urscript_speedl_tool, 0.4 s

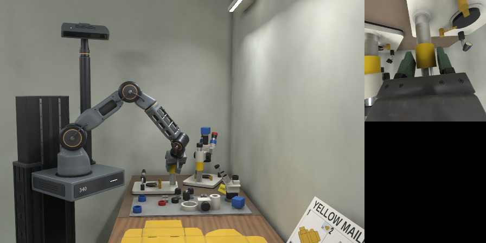R -44 384 1673, -19 79 58, -95 1 -32, 50. Base. Camera 1306, 0 9 100, 100 -1 0

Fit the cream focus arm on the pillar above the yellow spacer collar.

speedl(in_tool([-0.001, 0.000, -0.039, 0.00, 0.00, 0.00]), a=5)
rq_move(120)
set_base([0.000, 0.000, 0.000])
